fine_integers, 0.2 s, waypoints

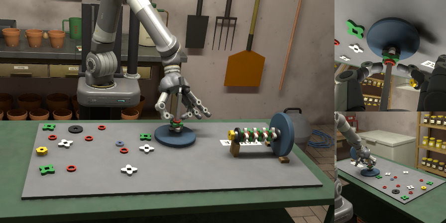R 544 280 93, 54 10 -84, -33 94 -10, 33, tips 0 -30 158, 30 122 159, 0 27 160, -30 122 160. Base. Camera 1807 -28 713, -89 19 -41, 16 98 9
54438,27999,9256,-4728,25158,33,3279,0,-2959,15775,3034,12248,15905,0,2650,15980,-3034,12193,15952,0,0,0

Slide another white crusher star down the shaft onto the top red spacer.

54310,27848,9493,-4727,25159,35,3926,0,-3259,15775,3034,12482,15685,0,3050,15980,-3034,12481,15674,-19,0,-1
